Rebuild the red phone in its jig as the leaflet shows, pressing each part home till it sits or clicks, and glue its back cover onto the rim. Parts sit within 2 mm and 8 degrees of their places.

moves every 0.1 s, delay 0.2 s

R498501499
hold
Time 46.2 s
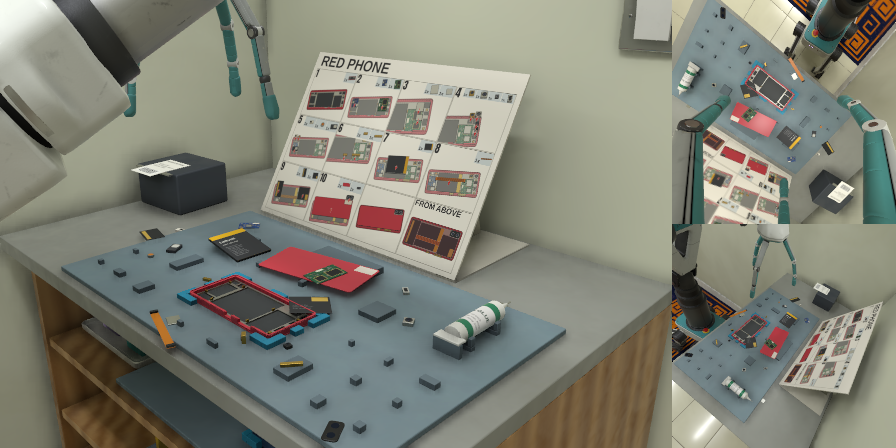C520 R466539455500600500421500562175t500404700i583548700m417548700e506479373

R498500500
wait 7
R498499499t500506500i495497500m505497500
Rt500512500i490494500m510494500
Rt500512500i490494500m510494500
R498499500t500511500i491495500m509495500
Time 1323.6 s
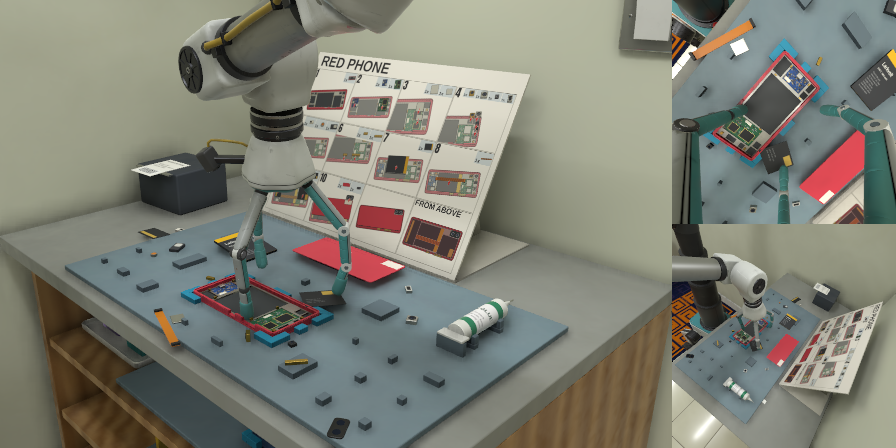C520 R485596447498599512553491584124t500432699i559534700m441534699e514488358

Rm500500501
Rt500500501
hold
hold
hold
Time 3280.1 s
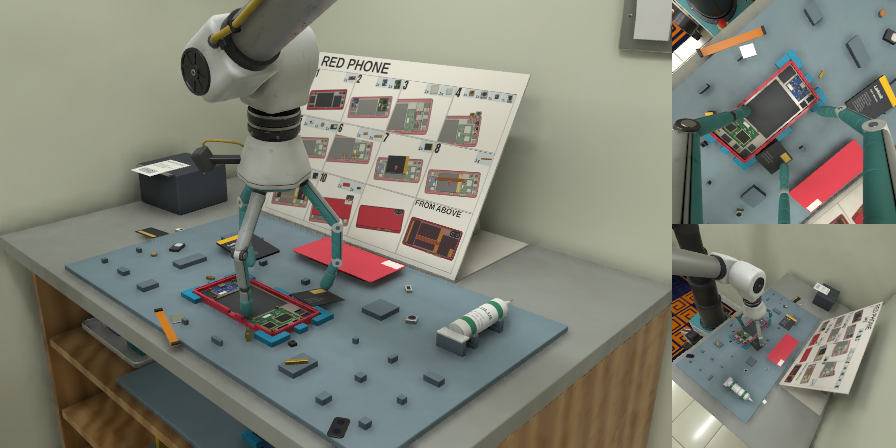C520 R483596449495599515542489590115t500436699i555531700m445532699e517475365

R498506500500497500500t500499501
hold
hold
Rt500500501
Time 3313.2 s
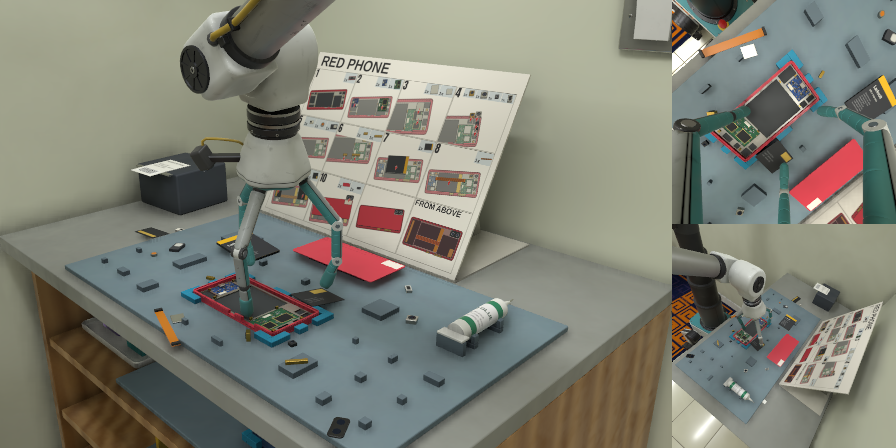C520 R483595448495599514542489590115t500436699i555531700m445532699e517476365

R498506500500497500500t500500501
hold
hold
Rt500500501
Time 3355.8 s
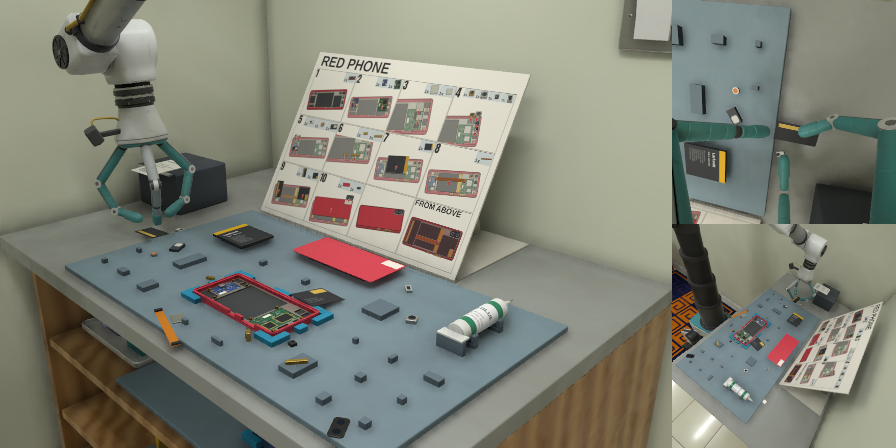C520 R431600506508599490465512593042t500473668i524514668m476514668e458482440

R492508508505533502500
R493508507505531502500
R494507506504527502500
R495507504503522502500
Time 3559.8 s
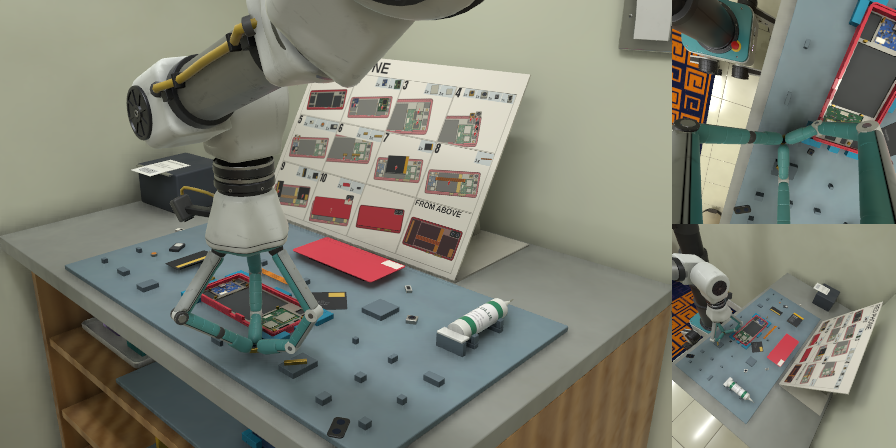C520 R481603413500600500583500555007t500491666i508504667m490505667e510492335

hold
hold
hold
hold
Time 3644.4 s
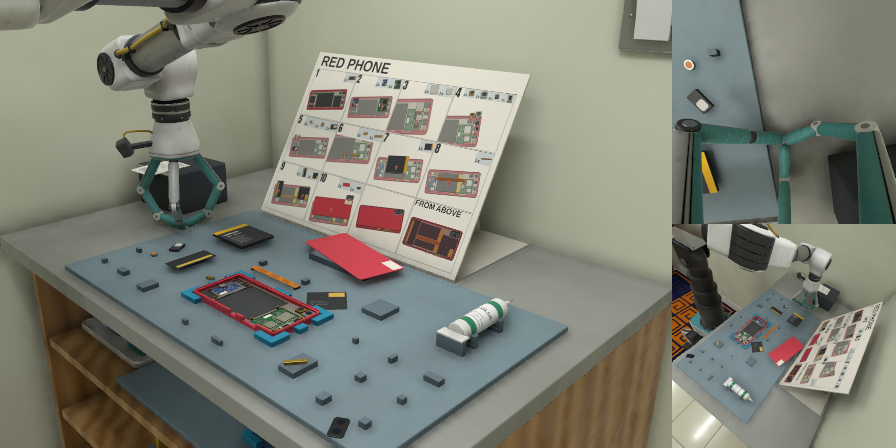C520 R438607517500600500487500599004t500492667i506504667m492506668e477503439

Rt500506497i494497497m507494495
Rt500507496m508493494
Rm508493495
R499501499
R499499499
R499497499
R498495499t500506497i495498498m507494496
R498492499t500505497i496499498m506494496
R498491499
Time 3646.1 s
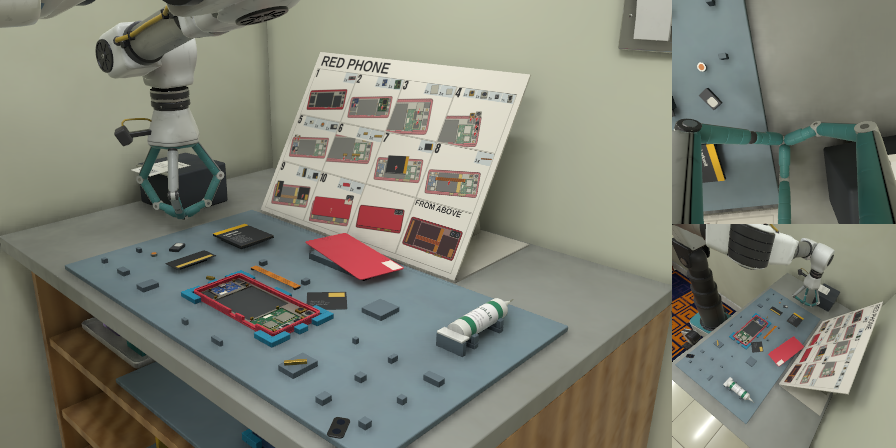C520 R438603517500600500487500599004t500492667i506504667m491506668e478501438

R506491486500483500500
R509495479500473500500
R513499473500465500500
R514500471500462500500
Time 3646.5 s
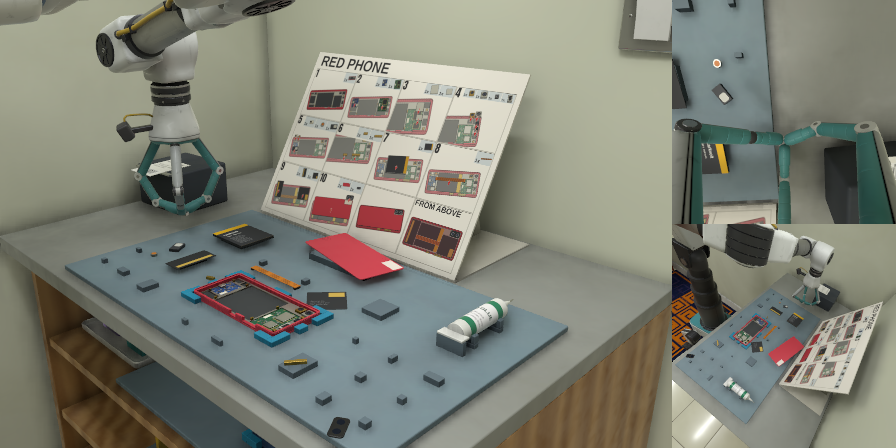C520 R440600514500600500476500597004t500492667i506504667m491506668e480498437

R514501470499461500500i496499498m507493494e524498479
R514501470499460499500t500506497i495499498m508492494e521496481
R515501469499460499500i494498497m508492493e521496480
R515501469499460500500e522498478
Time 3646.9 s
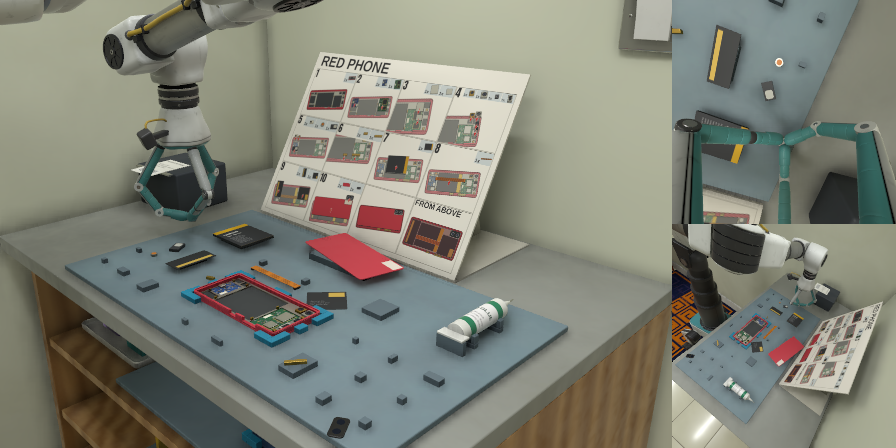C520 R445600505500600500438499578004t500492667i506504667m491506668e488497430

R515500470499460500500e521498478
R515500470499460500500e521498476
R514501470500460500500e520498476
R514501469500460500500
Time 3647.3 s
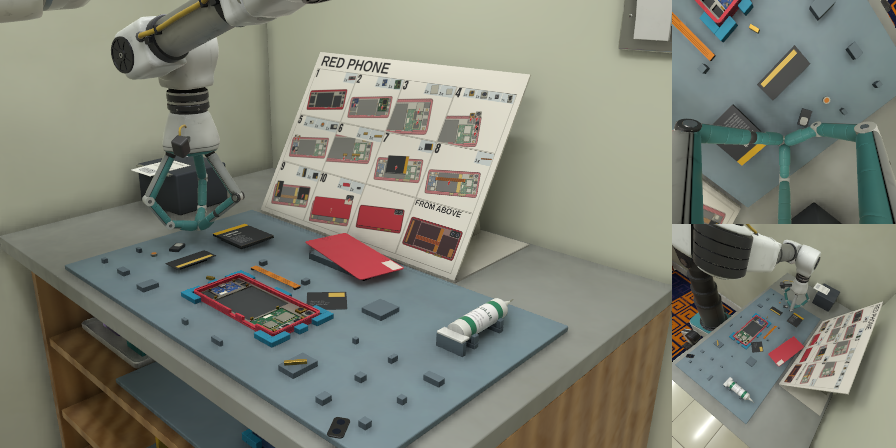C520 R450600495500600500409500542004t500492667i505504667m491506668e496494423

R514501469500460500500
R515500470499460500500
R515501470499460499500
R515501470499460499500e516497475
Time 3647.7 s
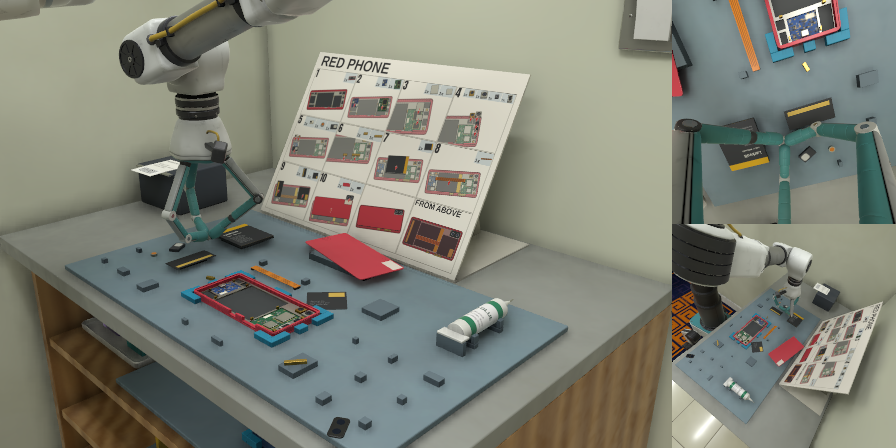C520 R456600485500600500400500497004t500492667i505504667m491506668e503493415

R514501470500460500500e516496473
R514500470500460500500e515495473
R514500469500460500500e515496471
R514500470500460500500e514496471
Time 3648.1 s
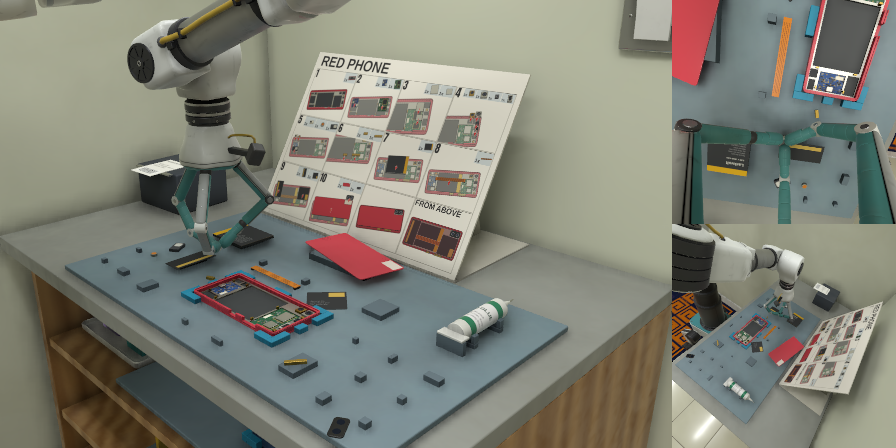C520 R461600475500600500412500453004t500492667i505504667m491506668e508491407

R514501470499461500500e512497473
R514501471499462500500e512497472
R512501474500466499500e510498475
R510501478500471499500e509498477
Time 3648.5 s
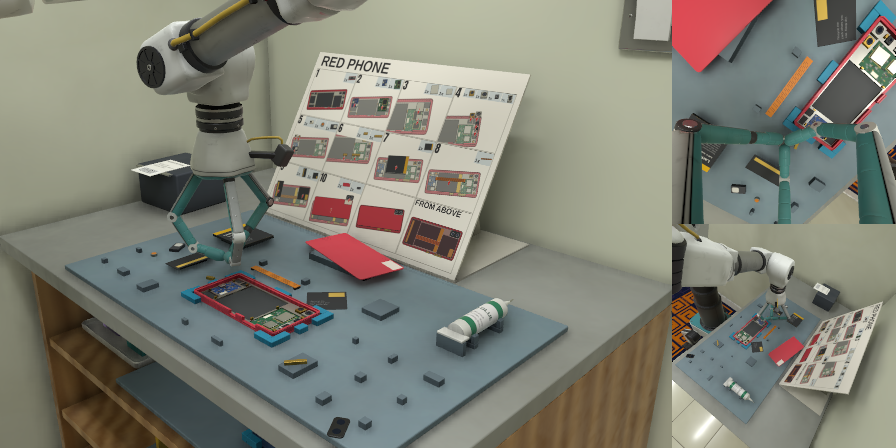C520 R466600465500600500442500419004t500492667i505504667m491506668e513489397

R507503485500480500500e506501484
R503506490499488500500t500505498i497499500m506493495e503503492
R501506496499494500500e501504498
Re500503501
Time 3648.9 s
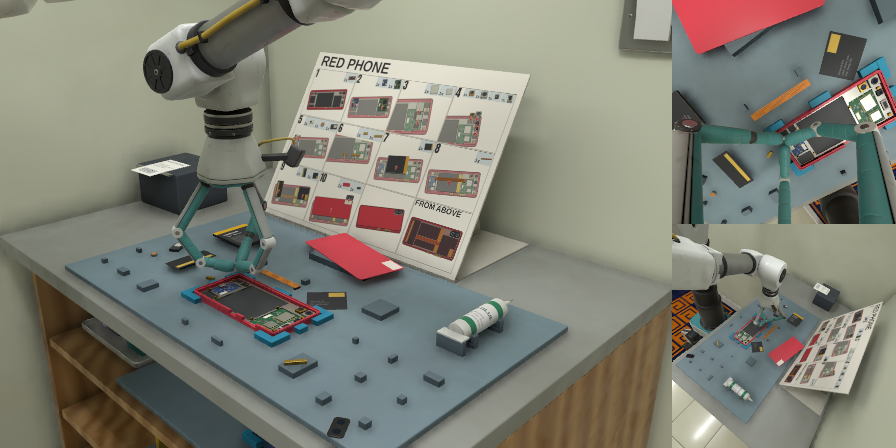C520 R470600458500600500470500405004t500492667i505504667m491506668e516488389

Rt500505497i498499498
hold
hold
hold
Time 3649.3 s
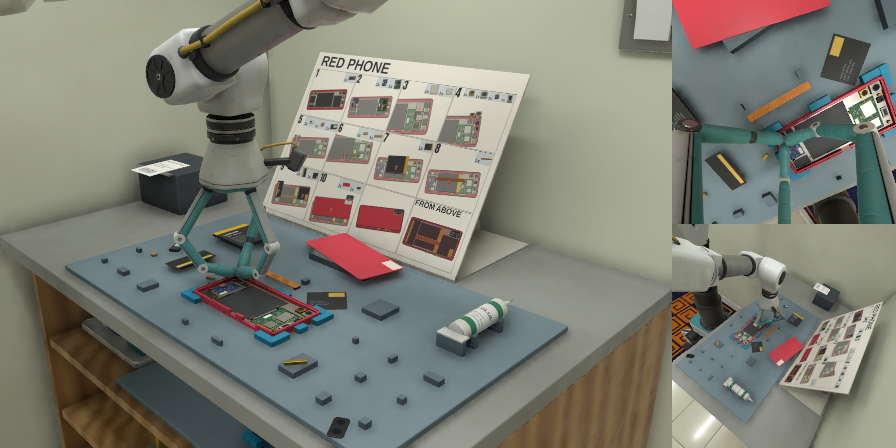C520 R471601458500600499474499404004t500492667i505504668m491506668e516488389

R498501499501500500500
hold
hold
hold
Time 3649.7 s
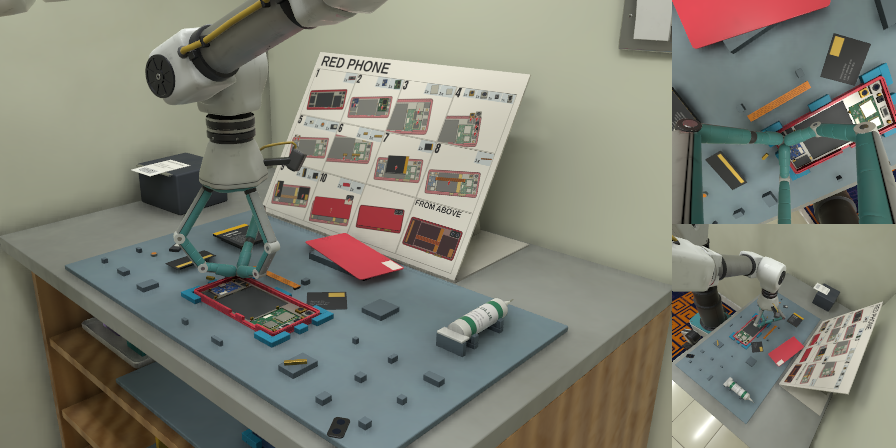C520 R470601458500600500474500404004t500492667i505504667m492506668e516488389

R499500500
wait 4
R498501500
hold
R498502500e499499502
Re498497502
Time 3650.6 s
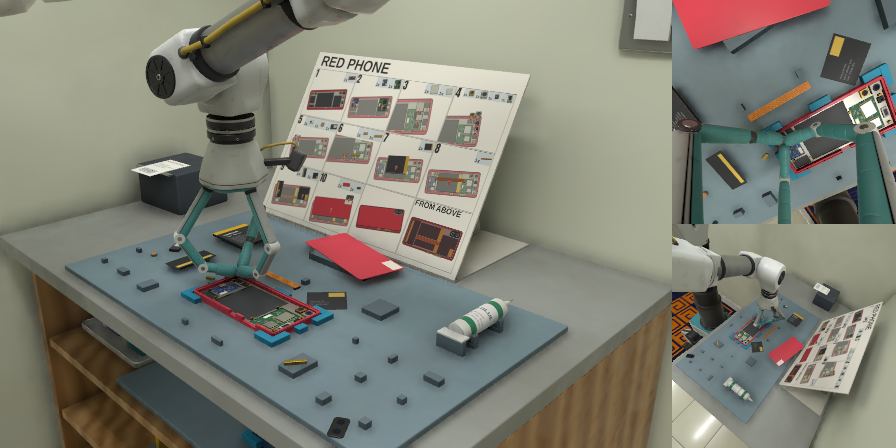C520 R471601458500600500474500404004t500492667i505504667m492506668e516489388

Re497495503
Re497495503
Re497494503
Re497494503
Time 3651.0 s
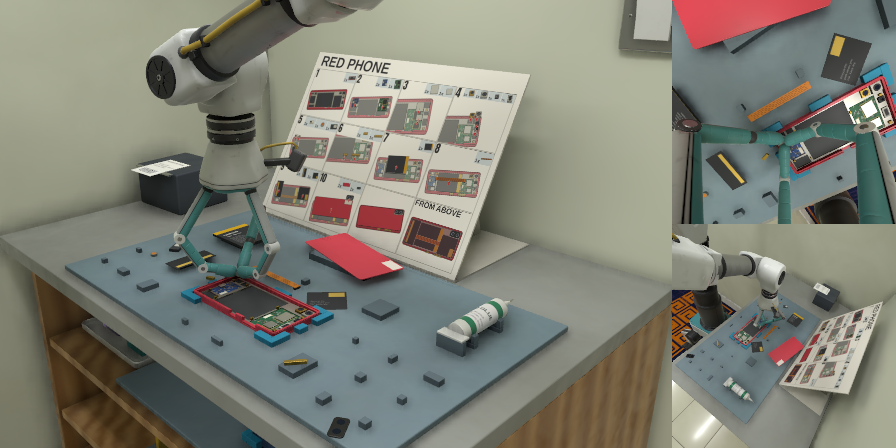C520 R471601458500600500474500404004t500492667i505504667m492506668e516487389

Rt500506496i499498499m505493496e496494504
Re496493504
Re496492504
Re496492504
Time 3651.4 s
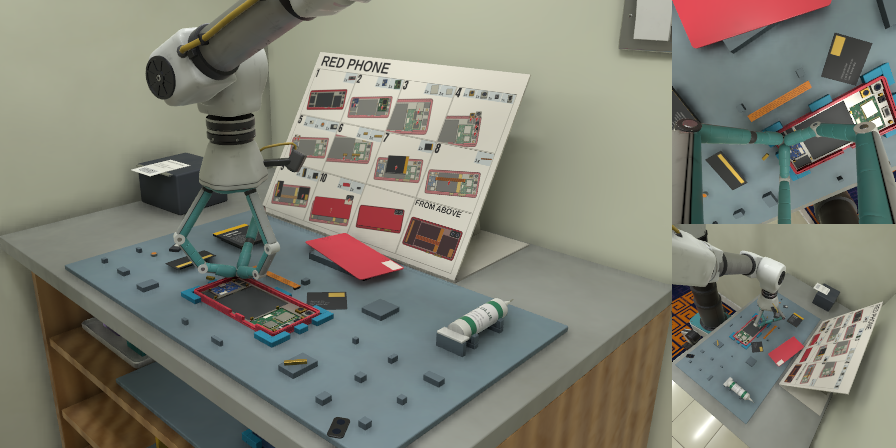C520 R470602458500600500474500404004t500492667i505504667m492506668e515484390

Re496493504
Re496493504
Re496493504
R499501499e496493504
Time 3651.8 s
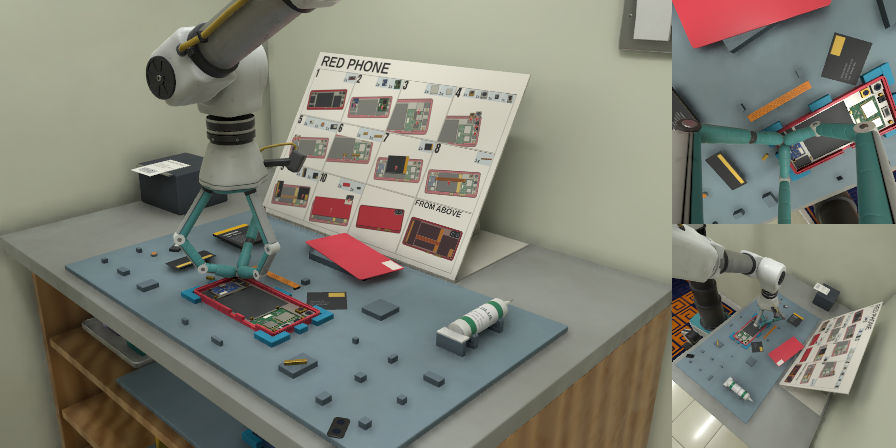C520 R470602458500600500474500404004t500492667i505504667m492506668e513481392

Re496493504
Re496493504
Re496493504
Re496493504
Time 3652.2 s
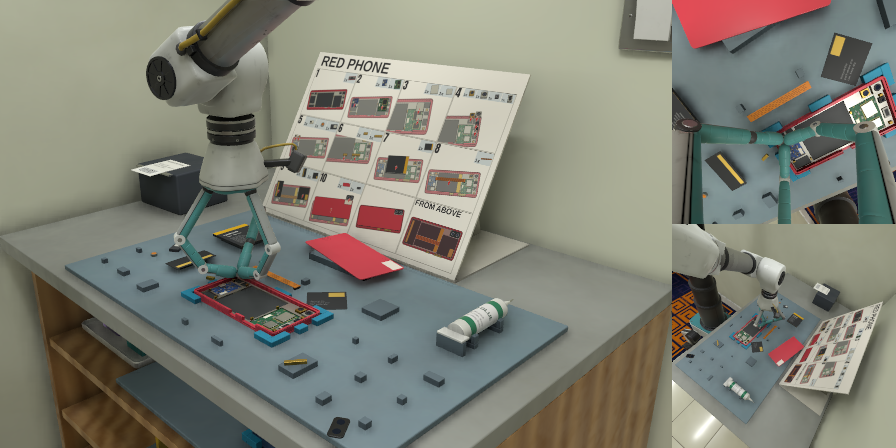C520 R471602458500600500474500404004t500492667i505503667m492506668e512478393

R499500499e496493504
Re496494503
Re495493504
Re494493505
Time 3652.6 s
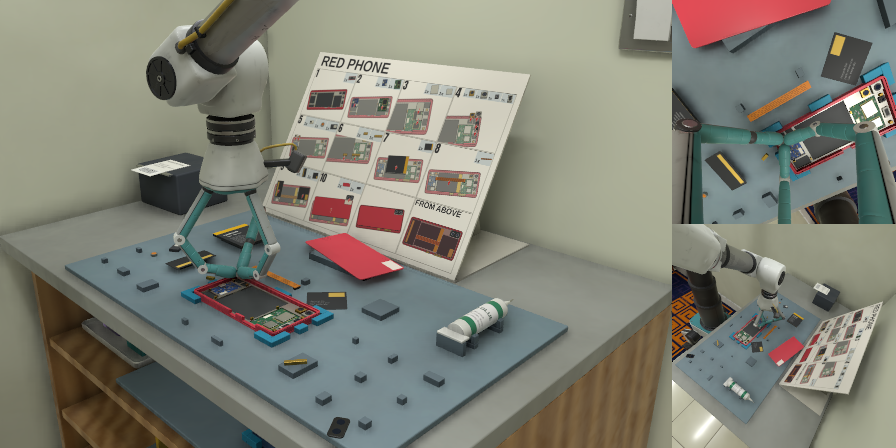C520 R471602458500600500474500404004t500492667i505503667m492506668e511475394

R498500500
Re496496504
hold
R499499499i498500499e498498502
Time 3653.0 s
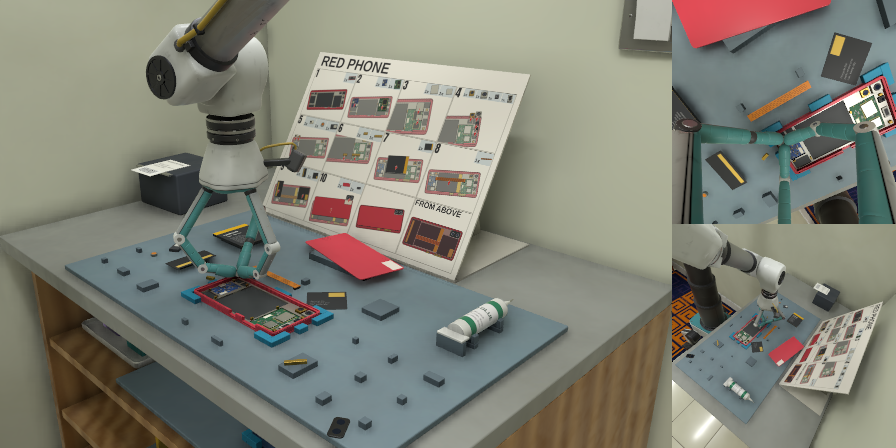C520 R470602458500600500474500404004t500492667i505503667m492506668e509473396

hold
hold
hold
hold
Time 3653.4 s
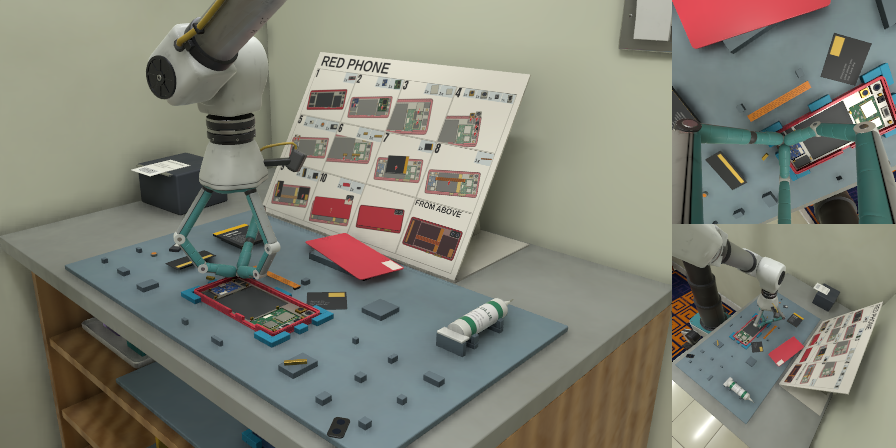C520 R471602458500600500474500404004t500492667i505504667m491506668e509472396

Re500505498
hold
hold
R499499500500500499500
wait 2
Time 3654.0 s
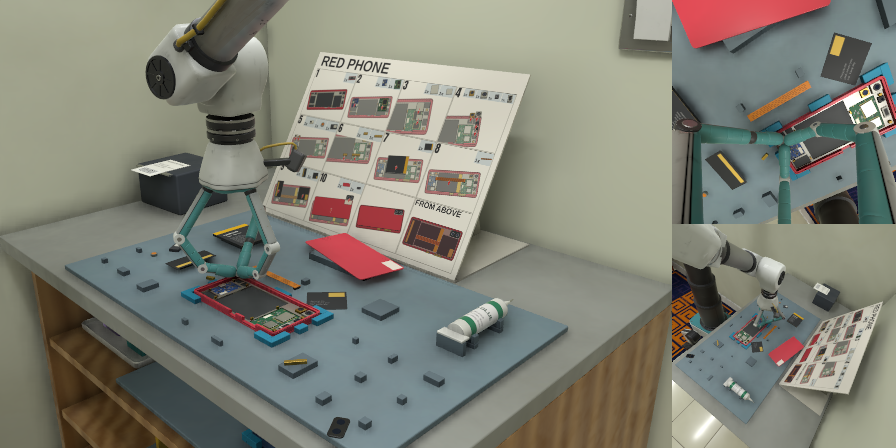C520 R470602458500600500474500404004t500492667i505504667m491506668e509473395

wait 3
Ri498499499m505492496
Rt500507496
hold
hold
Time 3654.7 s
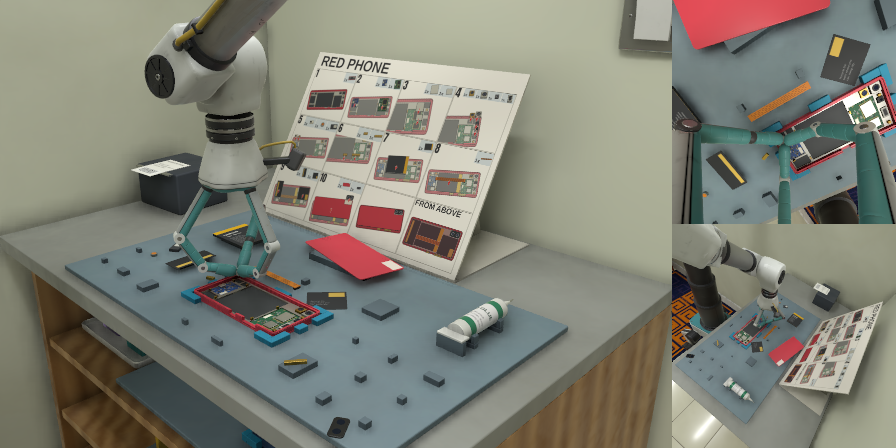C520 R471601458500600500474500404004t500492667i505504667m491506668e509473395

R498503500e499509498
R498505500e499513496
R498507500e499516494
R498506499e499515494
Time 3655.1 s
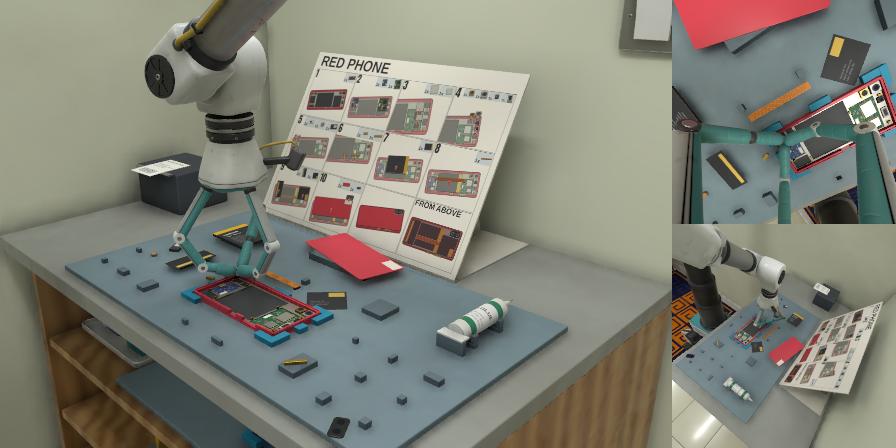C520 R471601458500600500474500404004t500492667i505504667m491506668e509473395

R498504499
Rt500505497m504494497
Rt500502499i499500500m502498499
Rt500499500i501500500m499500500
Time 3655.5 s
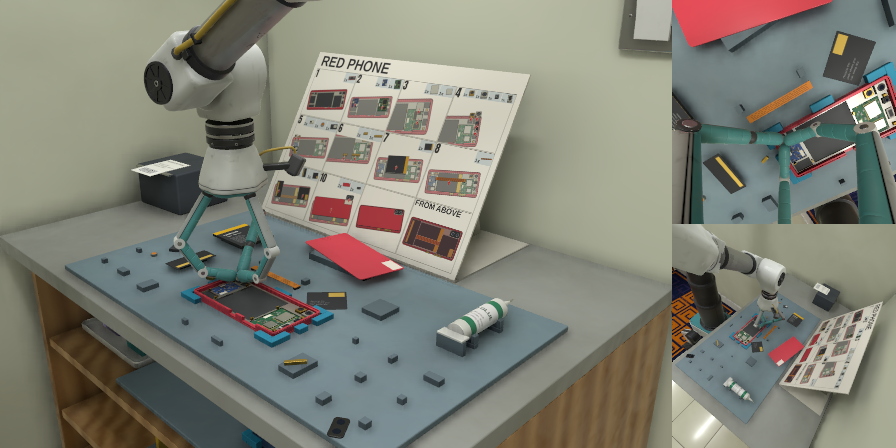C520 R470603458500600500474500404004t500492667i505504667m491506668e509478393

Rt500498500i501501500m499501500
Rt500497500i502501500m498501500
Ri504502500
hold
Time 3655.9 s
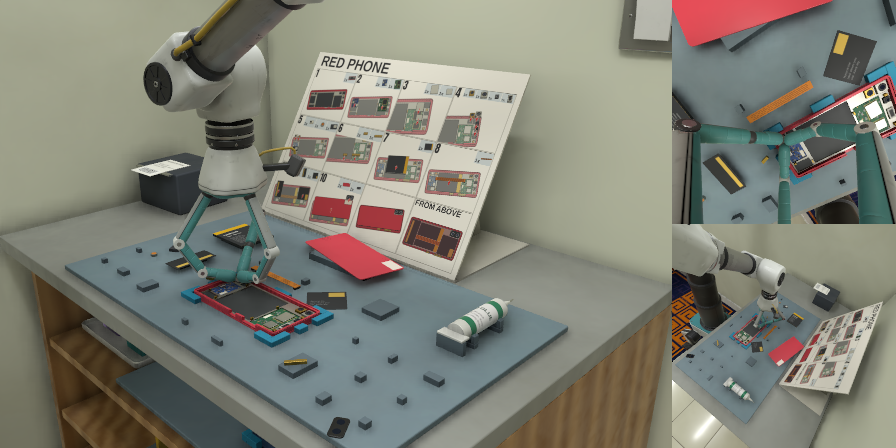C520 R470603458500600500474500404005t500491667i506504668m491506668e509478393

hold
Ri501500500
hold
hold
R499499500
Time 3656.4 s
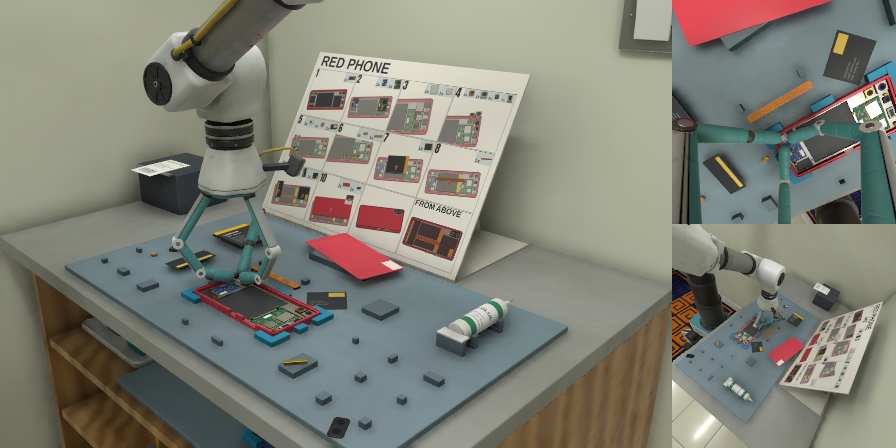C520 R470603458500600500474500404011t500489667i510506668m489507668e509478393

R499497500t500497501i503501500m498501500
R498494500t500494501i505503500m495502499
R498491499m496502499
R498492499t500497500
Ri501500500
hold
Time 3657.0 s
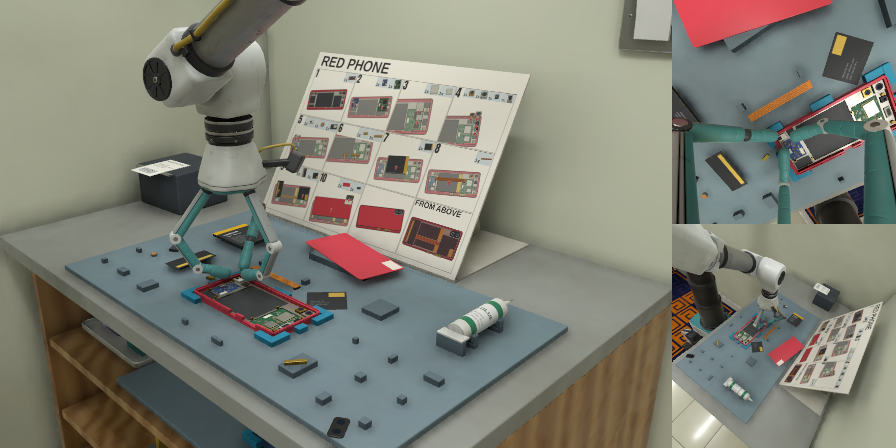C520 R470602458500600500474500404020t500484668i514509668m485509668e509477393

hold
hold
R498501500500504501500t500499500i501501500m499500500
R498501500500510502500
R497501500500520503500
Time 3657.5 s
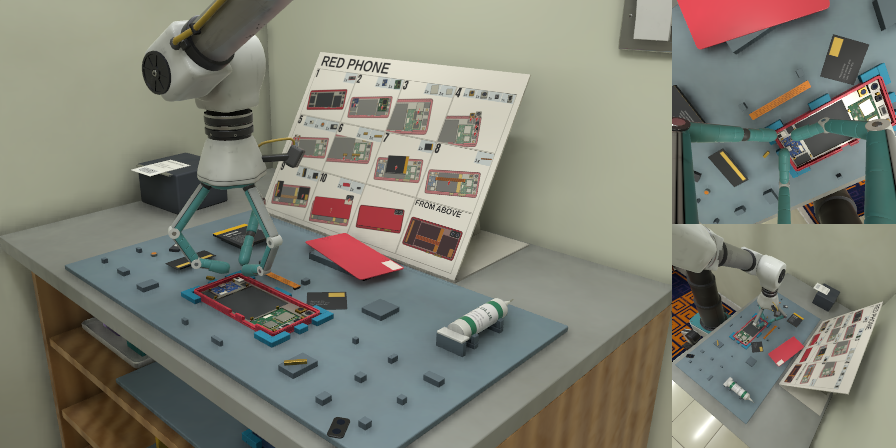C520 R470600458500600500474500404022t500483668i515509668m485509667e509476392

R496501501501528504500
R496501501500534505500
R495502501500537506500
R495502501499538507500
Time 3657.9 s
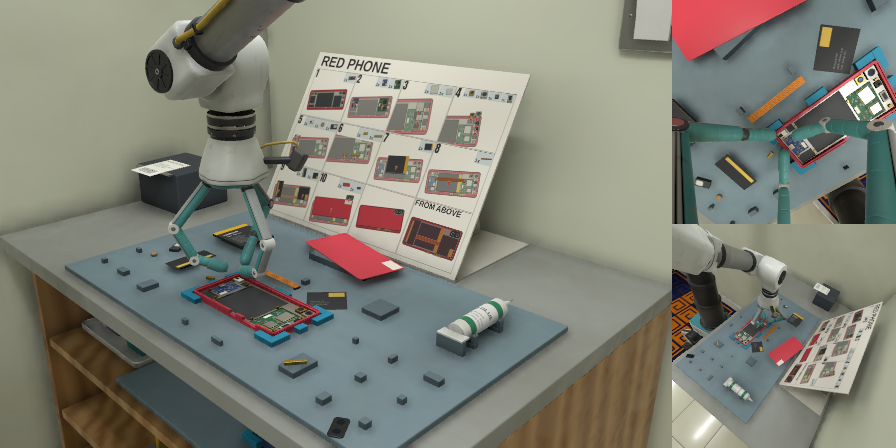C520 R470600458497600501457499410024t500482668i516509668m484509668e510478391

R495502501499538507500
R495501501498538507500
R495501501497538507500e500509492
R495501501496538507500e500507494
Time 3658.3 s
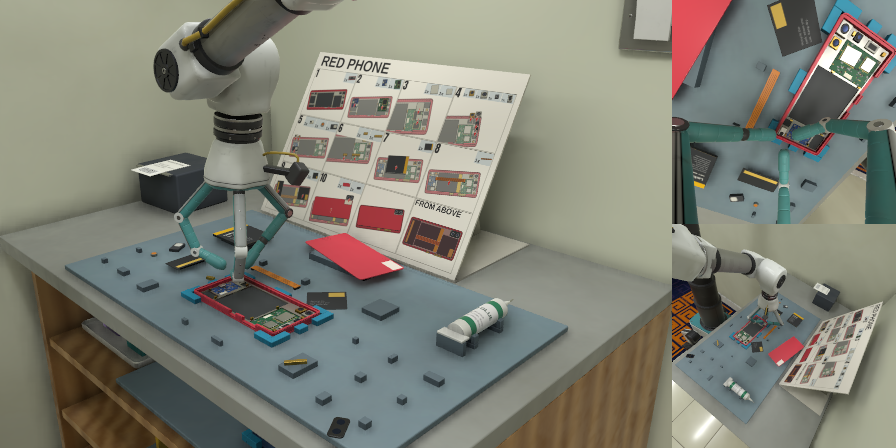C520 R468601459490600502423494436024t500482668i516510668m484509668e510482386

R494502501496537507500
R494502501495536507500
R495502501495535507500
R496501501495532506500
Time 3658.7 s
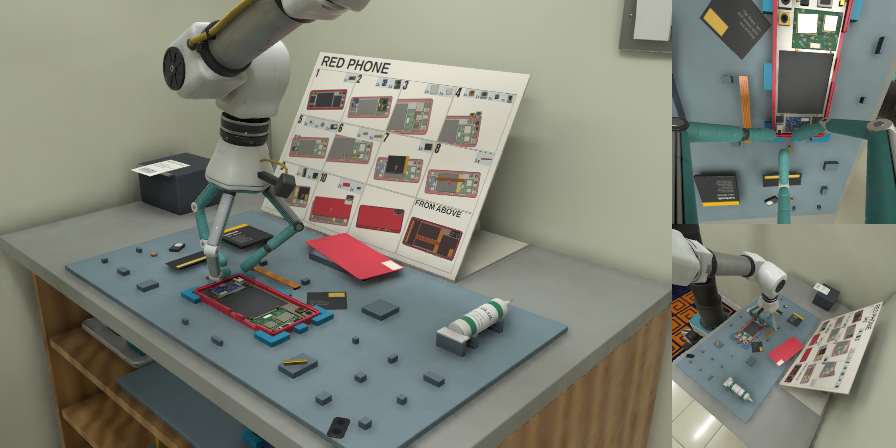C520 R466601460484599504404485475024t500482668i516510668m484509668e511485383

R496501501496527505500
R497501500497520504500
R497501500498513503500
R498503500498507502500
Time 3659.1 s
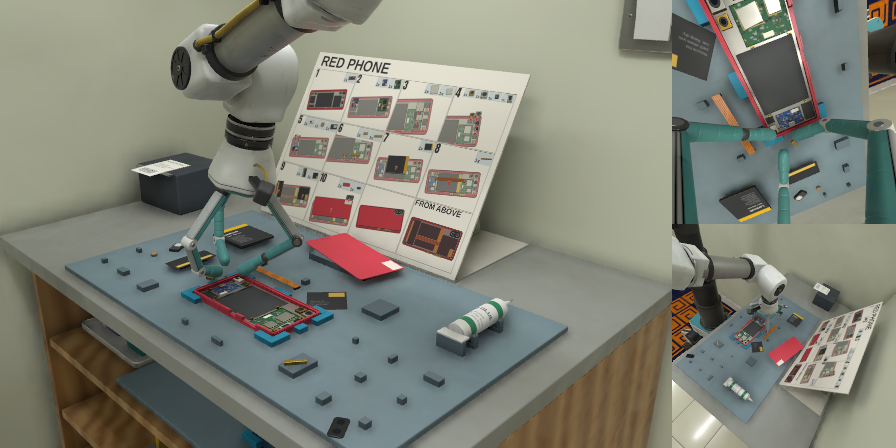C520 R465601460479598506403478513024t500482668i516510668m484509668e510488380

R498504500499503501500
R498506500
R498506499
hold
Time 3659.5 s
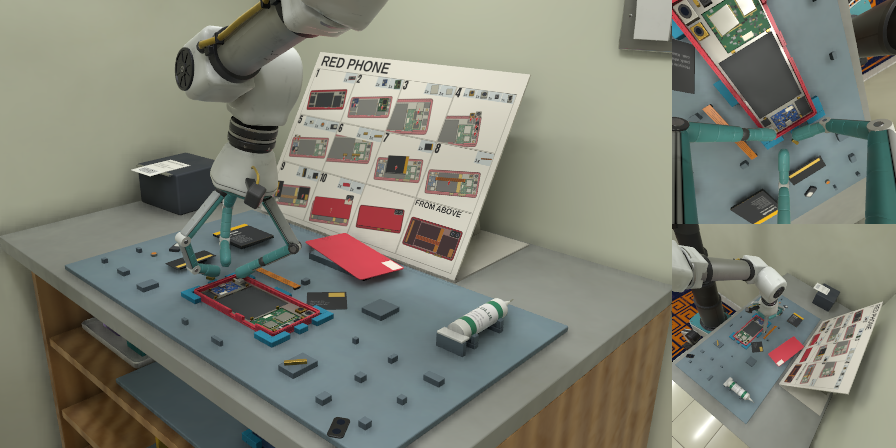C520 R464602460476597506406476525024t500482668i516510668m484509668e510489379

R498503499
hold
Rt500498501
hold
Rt500498502
Rt500498502
Rt500497502
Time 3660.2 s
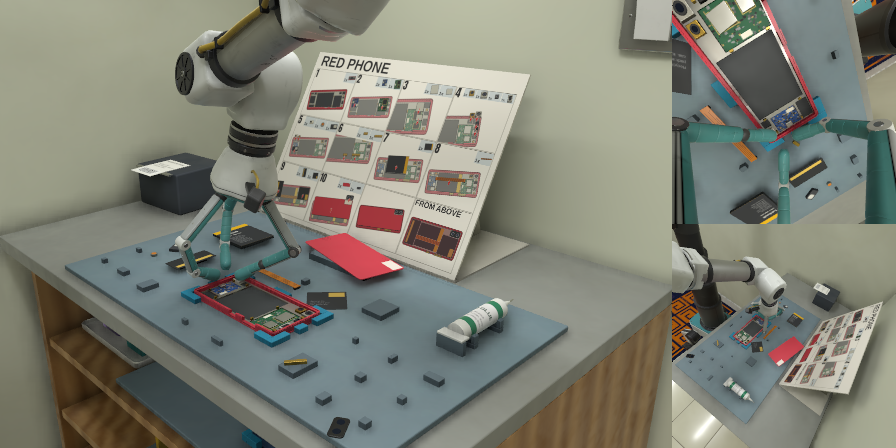C520 R464603460476597506406476525023t500483667i516510668m484509668e510490379

Rt500497502
hold
R498499499
R498492499t500497503
R491488505500500498500t500499500i499499499m501500499
R479488515499500495500t500504498i496497498m504498498e494496524
R464492526498500492500t500507496i493496497m507496497
R453496535497501490500t500502500i499499501m501499501
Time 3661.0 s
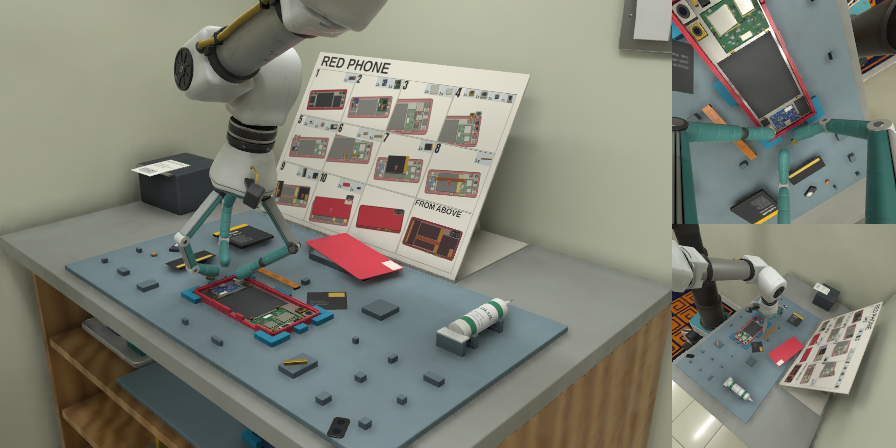C520 R464601461477597506406476525025t500480669i516509668m484509667e510489379

R448499538496501489500t500500501i500500501m500500501
R447500538497501489500t500499502i503501502m497501502
R451500535497501489500m499501501
R458500530498501491500e463504550
